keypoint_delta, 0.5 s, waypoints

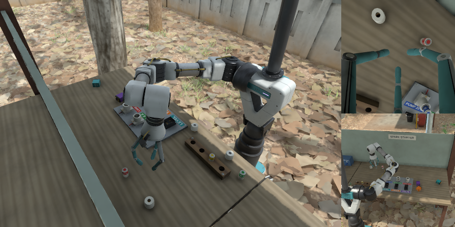R -77 672 489, -14 99 -9, -62 -1 79, 46, tips 0 -29 200, 26 15 200, -25 14 199. Base. Camera 775, 0 65 76, 100 -1 0

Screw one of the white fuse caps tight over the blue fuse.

R490529376545503542518504497t500500500i500500500m500500500 B500500500
